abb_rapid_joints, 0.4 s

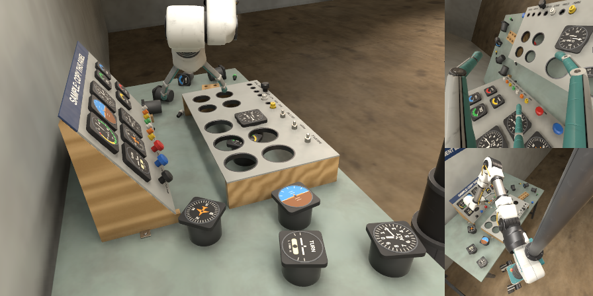R joints 19 113 -70 120 77 -87 -7, 25 -714 1054, -70 -33 -63, 57 27 -78, 175, tips 0 -96 200, 83 48 200, -83 48 200. Torso joints 511. Base. Camera 868 -309 1392, -79 -31 -53, -32 94 -8
MoveAbsJ [18.8,113.0,-70.1,120.0,77.4,-87.5,-7.0], vmax, fine, tool0;
g_MoveTo 174.9;
Set_thumb [0.0,-96.2,199.6];
Set_index [83.0,48.0,199.8];
Set_middle [-83.2,48.0,199.5];
Set_torso [510.7];
Set_base [0.0,0.0,0.0];

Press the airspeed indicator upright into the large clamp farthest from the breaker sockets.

MoveAbsJ [17.0,113.2,-71.3,125.8,74.2,-82.7,-26.1], vmax, fine, tool0;
Set_index [83.1,48.2,199.7];
Set_middle [-82.9,48.8,199.4];
Set_base [0.0,-0.1,0.0];
